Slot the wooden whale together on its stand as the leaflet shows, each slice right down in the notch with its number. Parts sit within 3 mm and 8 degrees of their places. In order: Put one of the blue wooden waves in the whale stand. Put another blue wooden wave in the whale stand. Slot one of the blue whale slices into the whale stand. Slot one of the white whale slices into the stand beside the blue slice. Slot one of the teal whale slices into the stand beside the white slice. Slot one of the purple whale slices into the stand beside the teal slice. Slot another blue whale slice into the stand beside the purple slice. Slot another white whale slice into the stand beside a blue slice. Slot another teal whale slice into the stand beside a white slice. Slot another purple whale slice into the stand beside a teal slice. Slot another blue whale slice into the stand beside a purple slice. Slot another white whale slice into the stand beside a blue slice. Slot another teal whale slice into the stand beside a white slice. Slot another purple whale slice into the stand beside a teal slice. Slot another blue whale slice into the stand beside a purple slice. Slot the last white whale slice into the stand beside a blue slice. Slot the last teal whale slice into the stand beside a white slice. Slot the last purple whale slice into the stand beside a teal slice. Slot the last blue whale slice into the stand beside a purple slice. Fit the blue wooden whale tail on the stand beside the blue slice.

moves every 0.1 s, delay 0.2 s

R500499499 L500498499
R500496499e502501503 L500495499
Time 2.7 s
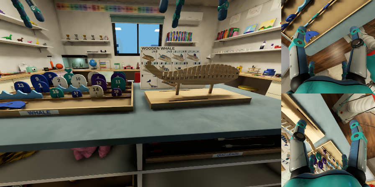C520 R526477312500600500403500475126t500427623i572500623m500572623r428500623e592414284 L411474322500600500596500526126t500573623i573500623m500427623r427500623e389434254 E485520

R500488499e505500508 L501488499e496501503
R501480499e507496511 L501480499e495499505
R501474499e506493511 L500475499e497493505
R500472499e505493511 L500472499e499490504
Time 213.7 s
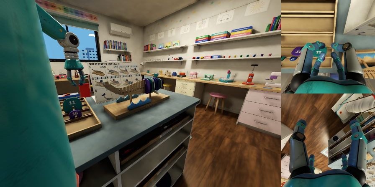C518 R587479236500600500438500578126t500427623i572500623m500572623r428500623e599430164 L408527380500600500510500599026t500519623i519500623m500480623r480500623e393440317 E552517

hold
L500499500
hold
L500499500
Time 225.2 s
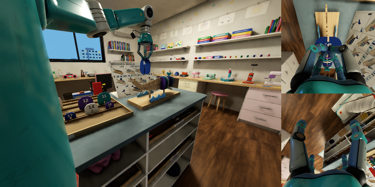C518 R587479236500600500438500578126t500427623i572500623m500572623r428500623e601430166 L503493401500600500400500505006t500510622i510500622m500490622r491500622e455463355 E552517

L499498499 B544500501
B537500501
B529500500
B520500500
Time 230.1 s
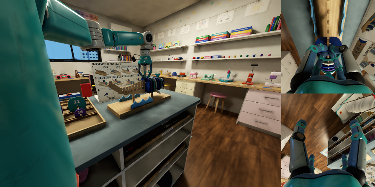C518 R587479236500600500438500578126t500427623i572500623m500572623r428500623e599430164 L503522401500600500400500506006t500510622i510500622m500490622r491500622e447476355 E552517

Lm502523484
Lt500492495i487500492m501514492r513500492
Lt500499499i499500499m500501499r501500499
Lt500501500i501500500m500499500r499500500
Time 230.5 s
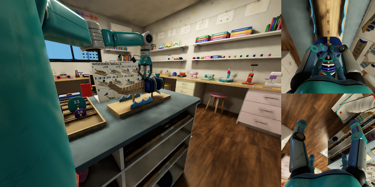C518 R587479236500600500438500578126t500427623i572500623m500572623r428500623e599430164 L503522401500600501400500506006t500510622i510500622m500490622r491500622e447476355 E552517

Lt500502500i502500500m500498500r497500500
Lt500503500i503500500m500497500r496500500
Lt500506500i506500500m500493500r493500501
Lt500507500i507500500m500492500r492500501
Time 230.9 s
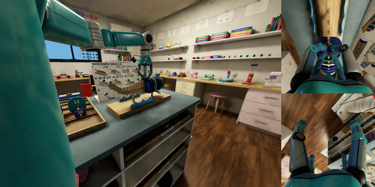C518 R587479236500600500438500578126t500427623i572500623m500572623r428500623e599430164 L503522401500600501400500506011t500512622i512500623m500488623r489500622e447476355 E552517

Lm500494501r491500502
Lt500502501i503500501m500496501r495500502
Lr495500502
Lm500497501r495500502
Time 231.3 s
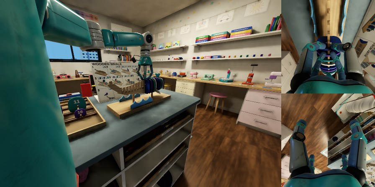C518 R587479236500600500438500578126t500427623i572500623m500572623r428500623e599430164 L503522401500600500400500506023t500519622i519500622m500483622r483500622e447476355 E552517

Lm500496501
L500498501r494500502
hold
L499494500m500496501r494500502
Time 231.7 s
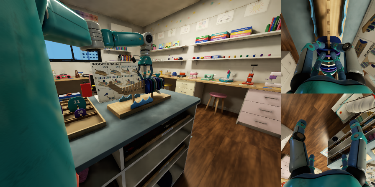C518 R587479236500600500438500578126t500427623i572500623m500572623r428500623e599430164 L503522401500600500400500506024t500519623i520500623m500482623r483500622e447476355 E552517

L497485500r494500502
L488481498500504499500
L469486493500512500500m500501500r501500500
L452494490500519500500r503500499
